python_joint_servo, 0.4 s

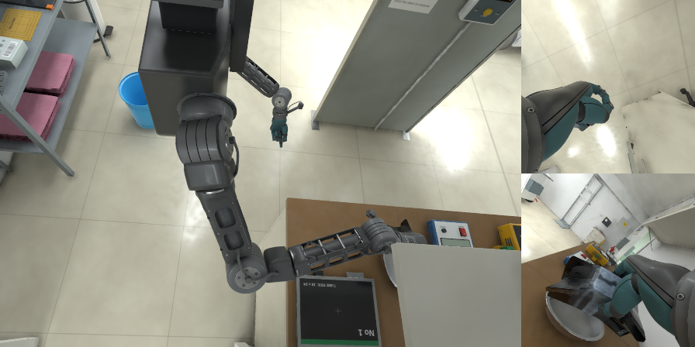R joints 20 45 -17 94 21 -45 21, 661 -412 1019, 38 -16 -91, 92 4 38, 30, tips 15 23 125, 21 67 125, 4 68 125, -13 63 123. L joints -6 28 -32 92 44 -58 121, 357 110 719, 16 -87 -46, 9 -46 89, 0, tips 33 -78 94, 28 -110 121, 6 -40 64, -10 -37 59. Torso joints 618. Base. Camera 64 -578 1910, 14 41 -90, 99 -2 15
right.servo_j([0.342, 0.784, -0.300, 1.646, 0.364, -0.789, 0.364])
right.gripper.move(0.030)
right.move_thumb(0.015, 0.023, 0.125)
right.move_index(0.021, 0.067, 0.125)
right.move_middle(0.004, 0.068, 0.125)
right.move_ring(-0.013, 0.063, 0.123)
left.servo_j([-0.106, 0.489, -0.558, 1.609, 0.764, -1.006, 2.118])
left.gripper.move(0.000)
left.move_thumb(0.033, -0.078, 0.094)
left.move_index(0.028, -0.110, 0.121)
left.move_middle(0.006, -0.040, 0.064)
left.move_ring(-0.010, -0.037, 0.059)
torso.move(0.618)
base.move(0.000, 0.000, 0.000)

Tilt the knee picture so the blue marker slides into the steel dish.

right.servo_j([0.352, 0.708, -0.314, 1.496, 0.206, -0.606, 0.358])
right.gripper.move(0.015)
right.move_thumb(0.016, 0.031, 0.123)
right.move_index(0.021, 0.064, 0.125)
right.move_middle(0.004, 0.065, 0.124)
left.servo_j([-0.105, 0.489, -0.558, 1.609, 0.765, -1.006, 2.117])
left.move_thumb(0.032, -0.079, 0.095)
left.move_index(0.029, -0.110, 0.121)
left.move_middle(0.005, -0.039, 0.064)
